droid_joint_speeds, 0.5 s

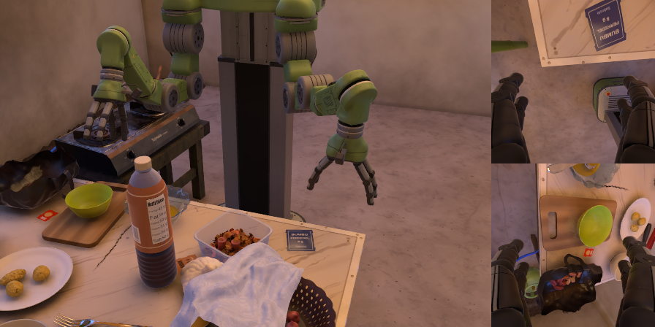R joints 1 6 78 62 108 165 97, 588 -194 174, 46 4 -89, 88 14 46, 126, tips 18 -74 146, 18 74 147, -18 74 147, -18 -74 147. L joints 29 35 69 14 74 -161 129, 560 448 111, 2 -3 -100, -10 -99 3, 126, tips 18 74 147, 18 -74 147, -18 -74 147, -18 74 147. Torso joints 530. Camera 1561 571 746, -81 -30 -49, -34 94 -2

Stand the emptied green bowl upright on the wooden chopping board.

done
